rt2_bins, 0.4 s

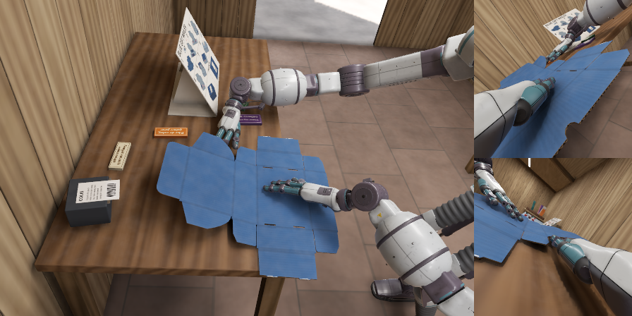R 864 -234 741, 15 42 -89, 31 84 45, 34, tips 72 128 92, 38 176 121, 6 190 126. L 613 27 731, 24 -12 -96, -87 41 -27, 39, tips 72 -128 92, 37 -180 117, 6 -194 120. Base. Camera 900 818 1673, -6 -74 -67, -100 2 7

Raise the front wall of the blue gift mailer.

0 112 145 162 138 124 143 178 128 128 128 128 129 127 128 128 128 128 128 127 128 128 128 207 128 128 128 128 129 129 129 132 132 128 128 128
